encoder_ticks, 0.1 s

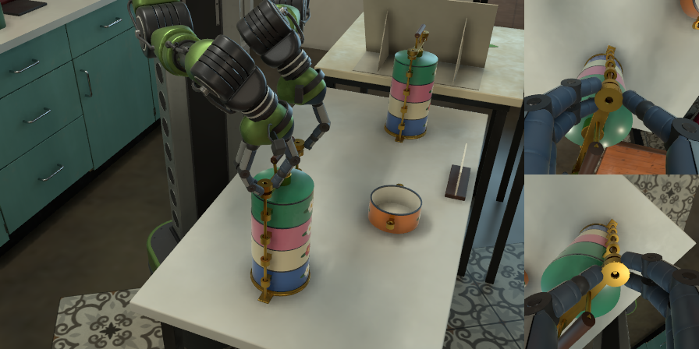R joints 2 42 63 40 -98 103, 714 -180 285, 0 0 -100, -12 -99 0, 16, tips 0 -16 143, 12 18 146, -12 18 146. L joints -34 37 72 -41 -103 -104, 615 -60 287, 0 0 -100, 60 80 0, 20, tips 0 18 145, 12 -18 146, -12 -19 146. Torso joints 712. Base. Camera 1447 -548 842, -75 37 -55, 44 90 0
2076,2527,2761,2506,931,3218,16,0,-16,143,12,18,146,-12,18,146,1656,2467,2870,1581,879,862,20,0,18,145,12,-18,146,-12,-19,146,712,0,0,2048

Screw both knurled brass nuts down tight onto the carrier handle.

2060,2450,2899,2382,1111,3574,1,0,-12,143,12,13,145,-12,12,145,1672,2397,2990,1705,1066,521,4,0,10,142,12,-12,144,-12,-12,144,712,0,0,2048
